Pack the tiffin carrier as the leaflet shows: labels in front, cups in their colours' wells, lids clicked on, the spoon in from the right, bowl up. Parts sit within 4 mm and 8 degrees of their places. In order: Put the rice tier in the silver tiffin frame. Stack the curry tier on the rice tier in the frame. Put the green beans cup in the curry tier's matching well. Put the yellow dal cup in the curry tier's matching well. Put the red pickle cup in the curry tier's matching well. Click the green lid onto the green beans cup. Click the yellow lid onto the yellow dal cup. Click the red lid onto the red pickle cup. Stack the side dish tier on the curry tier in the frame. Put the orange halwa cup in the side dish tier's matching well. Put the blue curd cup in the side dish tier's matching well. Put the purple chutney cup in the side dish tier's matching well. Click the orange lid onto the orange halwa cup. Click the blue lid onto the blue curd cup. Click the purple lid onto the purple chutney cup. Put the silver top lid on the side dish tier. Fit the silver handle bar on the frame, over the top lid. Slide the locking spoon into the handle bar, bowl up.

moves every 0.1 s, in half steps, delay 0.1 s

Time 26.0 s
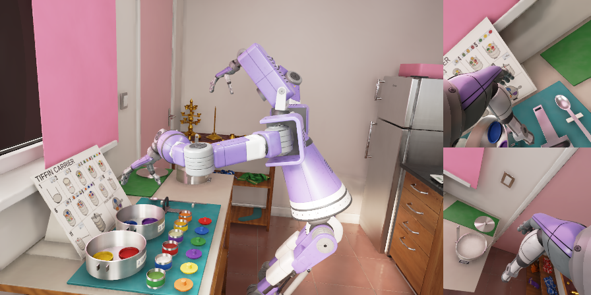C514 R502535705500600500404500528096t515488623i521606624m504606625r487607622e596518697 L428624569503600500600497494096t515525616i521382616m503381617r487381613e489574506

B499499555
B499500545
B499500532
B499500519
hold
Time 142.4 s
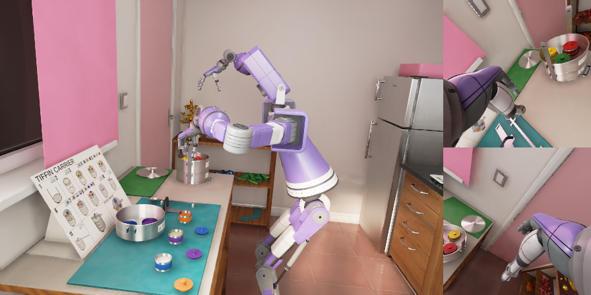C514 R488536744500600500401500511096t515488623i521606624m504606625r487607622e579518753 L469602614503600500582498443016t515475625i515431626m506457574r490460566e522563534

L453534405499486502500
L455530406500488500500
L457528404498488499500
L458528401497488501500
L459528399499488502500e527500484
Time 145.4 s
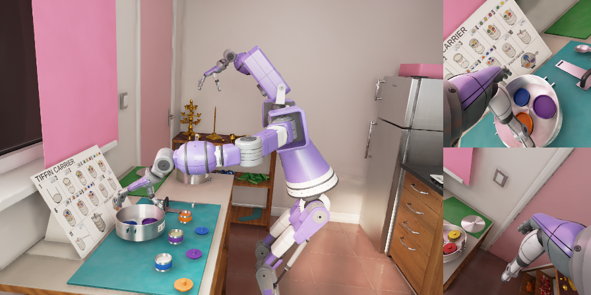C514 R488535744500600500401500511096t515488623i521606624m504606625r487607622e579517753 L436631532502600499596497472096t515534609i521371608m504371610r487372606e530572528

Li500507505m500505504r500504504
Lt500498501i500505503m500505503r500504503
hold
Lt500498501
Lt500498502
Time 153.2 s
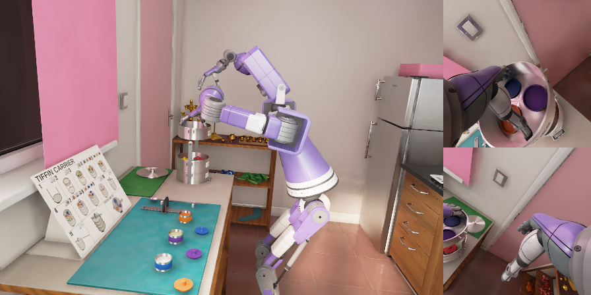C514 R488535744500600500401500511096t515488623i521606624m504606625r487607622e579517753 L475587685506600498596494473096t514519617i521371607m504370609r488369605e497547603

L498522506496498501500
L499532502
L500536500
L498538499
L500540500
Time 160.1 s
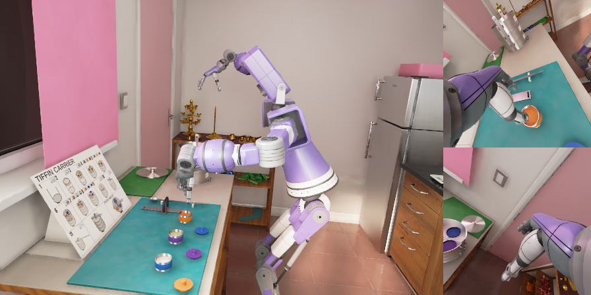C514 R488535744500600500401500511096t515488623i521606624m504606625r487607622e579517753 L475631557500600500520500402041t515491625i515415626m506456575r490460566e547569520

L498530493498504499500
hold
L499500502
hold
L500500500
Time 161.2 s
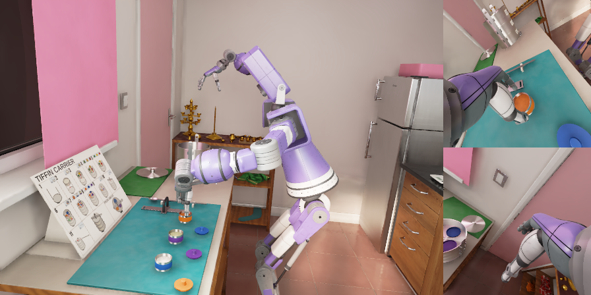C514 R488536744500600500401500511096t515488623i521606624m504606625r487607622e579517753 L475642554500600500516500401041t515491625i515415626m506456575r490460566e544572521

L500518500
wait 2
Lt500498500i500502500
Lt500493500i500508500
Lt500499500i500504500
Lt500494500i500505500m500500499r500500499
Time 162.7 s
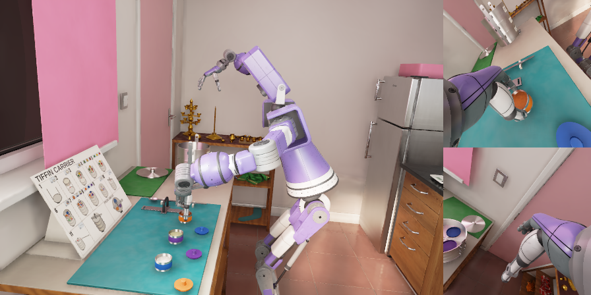C514 R488535744500600500401500511096t515488623i521606624m504606625r487607622e579517753 L475645554500600500516500401030t515485625i515424625m506456573r490460565e543573521

L500500500t501477496i503523495m500500497r500500497
Lt501477495m500500497
Lm500500497r500500497
hold
Lm500500497r500499497
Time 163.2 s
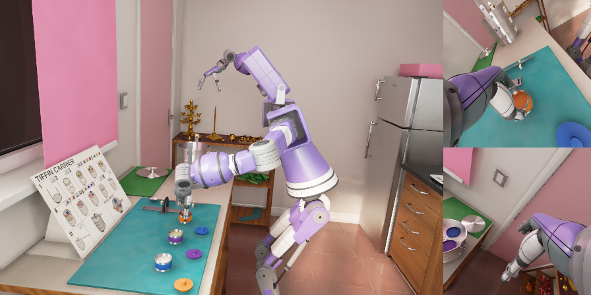C514 R488535744500600500401500511096t515488623i521606624m504606625r487607622e579517753 L475645554500600500516500401029t515484624i515425625m506456567r490460560e543573521

hold
L500498500t502478496i503522495m500500497r500499498
L500480500
L501460504500498500500t501479496m500499498r500499499
L503448527500488500500
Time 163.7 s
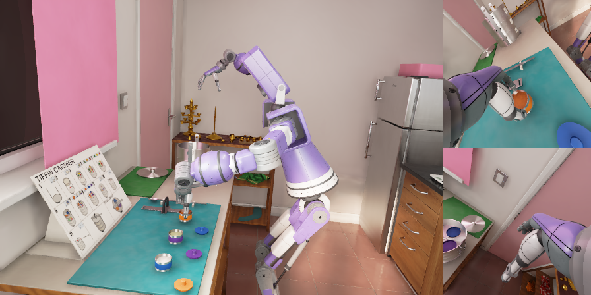C514 R488535744500600500401500511096t515488623i521606624m504606625r487607622e579517753 L475642554500600500516500401029t515484624i516425625m506456564r490458557e544572521

L507442553500478500500
L506438574500472500500
L506438585500468500500
L507440589500468500500
L508440592503468499500
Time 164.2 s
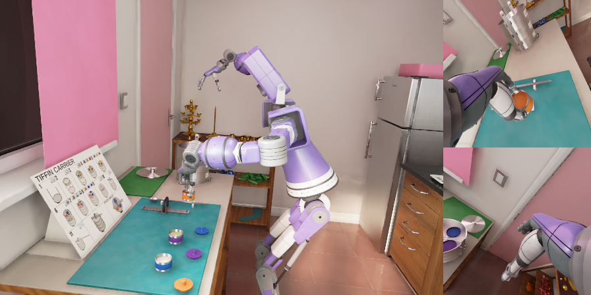C514 R488535744500600500401500511096t515488623i521606624m504606625r487607622e579517753 L476626571499600499539500408029t514484624i516425625m506455563r490458556e549567519

L508442592503468499500
L507442594502468501500
L506442591500468500500t503478496r500499499
L506440593500468500500e443492524
L506442591503468499500e433488534
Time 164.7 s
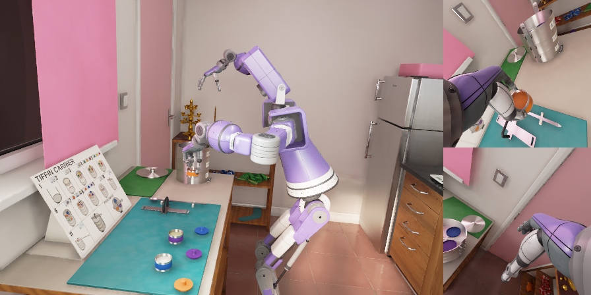C514 R488535744500600500401500511096t515488623i521606624m504606625r487607622e579517753 L478610596499600499564500423029t515484624i516425625m506455563r490457556e543567521

L506442591503466499500e423486543
L506442591502466501500
L505440595500464500500
L503442594500464500500
L501446596500464500500
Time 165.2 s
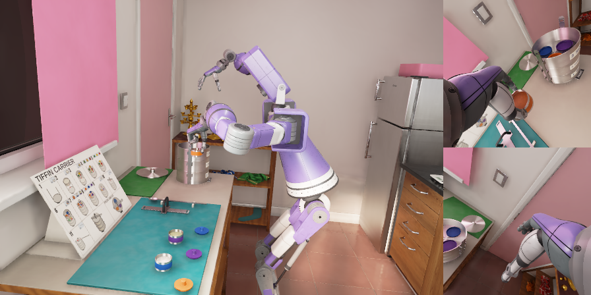C514 R488535744500600500401500511096t515488623i521606624m504606625r487607622e579517753 L479594622500600500585500447029t516484624i516425625m506455563r490457555e521562534

L500452597500464500500e420450614
L498456603500464500500
L495466606502466501500
L493478606502466501500
L492492607500466500500
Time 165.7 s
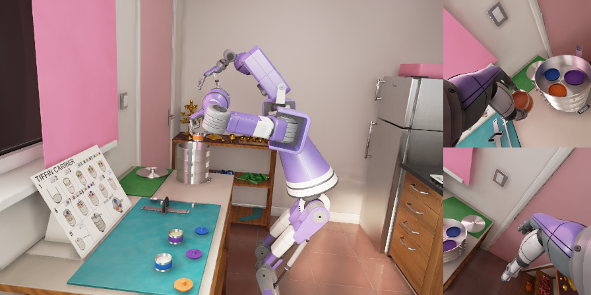C514 R488536744500600500401500511096t515488623i521606624m504606625r487607622e579517753 L478583649500600500598500478029t516484624i516425625m506455563r490457555e501551566

L493514604500468500500e486470626
L493546587499472502500e497476601
L493574563501476503500e498508580
L496594537502484501500
L497600514
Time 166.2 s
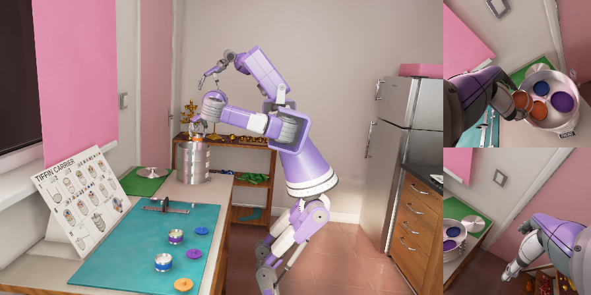C514 R488536744500600500401500511096t515488623i521606624m504606625r487607622e579517753 L477594672500600499600500505029t516484624i516425625m506455563r490457555e496547597

L499582502502498501500
L502558501
L502530501
hold
L501502498
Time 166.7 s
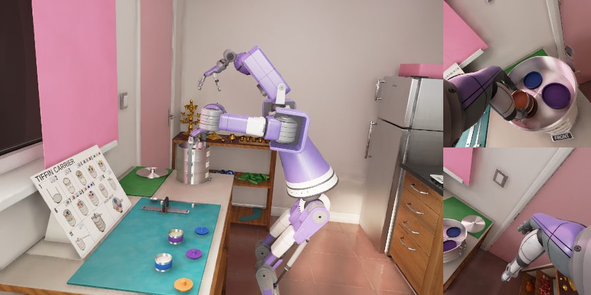C514 R488535744500600500401500511096t515488623i521606624m504606625r487607622e579517753 L476610673500600500600500507029t516484624i516425625m506455563r490457555e495557600

hold
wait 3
L498502499
L498506499498500499500
L498510499t501478496
L498510499
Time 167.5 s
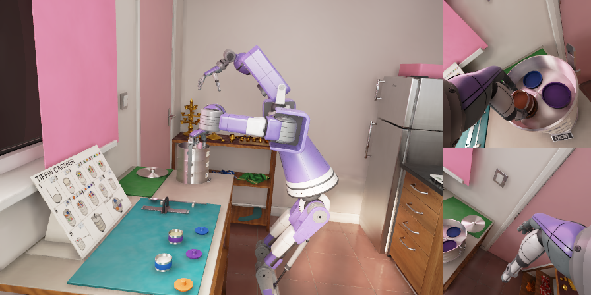C514 R488535744500600500401500511096t515488623i521606624m504606625r487607622e579517753 L476611673500600500600500507029t516484624i516425625m506455563r490457555e495558599

L499510497
L499510497
L500510500
L500510500
L500510500
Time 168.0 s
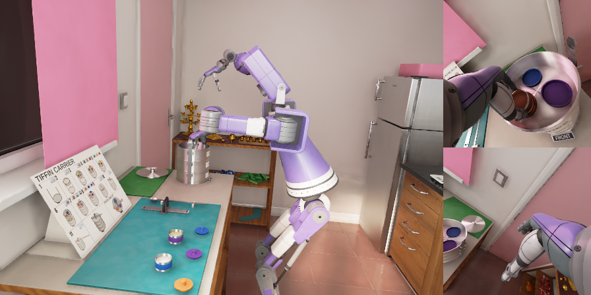C514 R488535744500600500401500511096t515488623i521606624m504606625r487607622e579517753 L476614673500600499600500507029t515484624i516425625m506455563r490457555e495560599

L500510500e500498500
L500500500
L500498500
hold
hold
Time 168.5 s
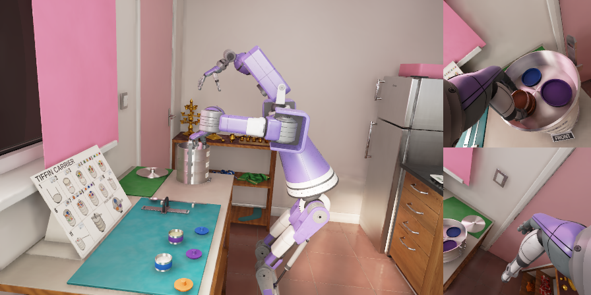C514 R488536744500600500401500511096t515488623i521606624m504606625r487607622e579517753 L476614673500600499600500507029t515484624i516425625m506455563r490457555e495559599

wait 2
Lt500487498i501513498
Lt500498500i500502500
Lt500501500i500499500
Lt500501500i500499500
Lt500501500i500498500
Lt500502500i500498500
Lt500506500i500493500m500501503r500501503
Lt500504500i500494500m500501507r500503506
Lt500502500i500496500m500502507r500503507
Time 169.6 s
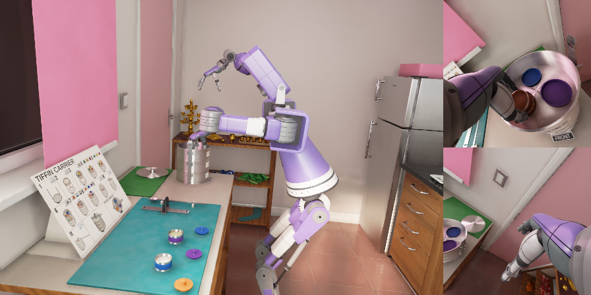C514 R488535744500600500401500511096t515488623i521606624m504606625r487607622e579517753 L476614673500600499600500507038t515490625i515418626m506456565r490458557e495559599

Lm500500506r500502506
Lm500500505r500500505
hold
L502492501
L502472501
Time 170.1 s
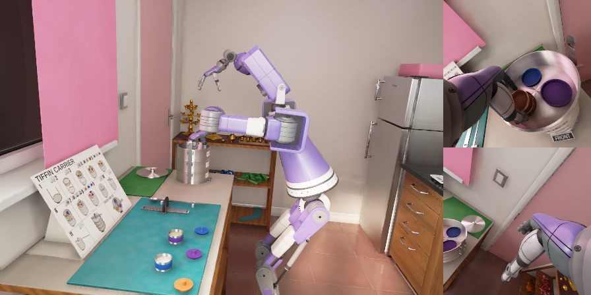C514 R488535744500600500401500511096t515488623i521606624m504606625r487607622e579517753 L476614673500600499600500507039t515491625i515416626m506457574r490460565e495559599

L500446500
L498420495t500499500
L495408483498496499500
L490414461498492499500e510436472
L484430435498490499500e512436447
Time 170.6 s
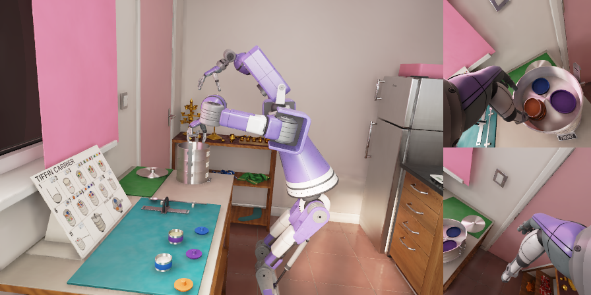C514 R488535744500600500401500511096t515488623i521606624m504606625r487607622e579517753 L475596670500600499600500509039t515490625i515416626m506457574r490460566e495551598

L480450412496490499500e511460427
L479474402496488499500e513478420
L478490399496488499500e519476416
L478502399496488499500e521488416
L481510398496488499500e522502419
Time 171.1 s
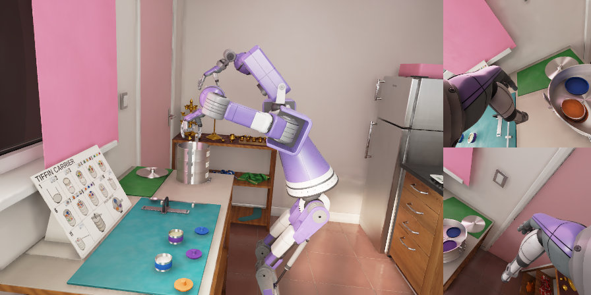C514 R488535744500600500401500511096t515488623i521606624m504606625r487607622e580517753 L470586645501600497598500520039t515490625i515416626m506457574r490460566e499540578

L481514398496488499500
L483516399496488499500
L484520399496488499500
L485522397496486499500e537518426
L486522395496486499500e542514428
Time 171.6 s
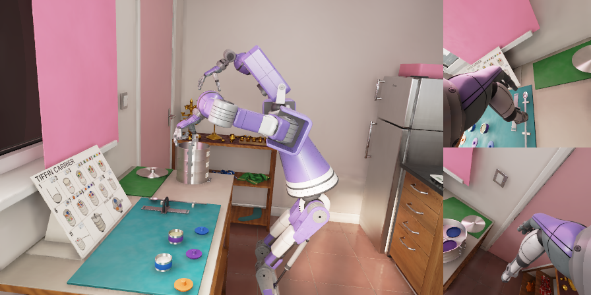C514 R488535744500600500401500511096t515488623i521606624m504606625r487607622e579517753 L465591617502600494595500531039t515490625i515416626m506457574r490460566e507544556

L488522396496486499500
L489520397496486499500
L493522398496486499500
L494520396496486499500
L496520397496486499500e551518450
